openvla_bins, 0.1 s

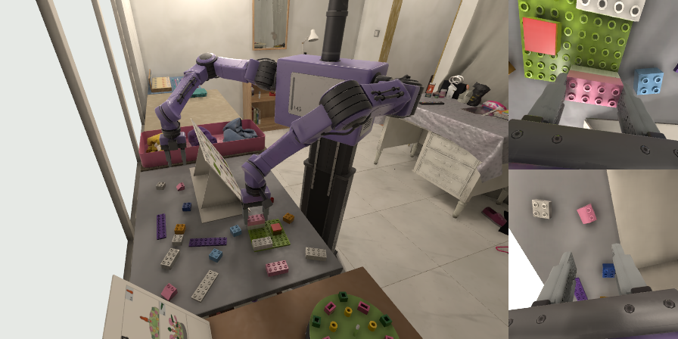R -318 -30 1025, 0 85 53, 97 -12 21, 47. L 4 176 899, 0 85 52, -97 12 -20, 62. Base. Camera 667, 0 -85 -53

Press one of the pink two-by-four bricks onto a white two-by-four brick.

128 128 128 128 128 128 128 128 128 129 128 128 128 142 128 128 128
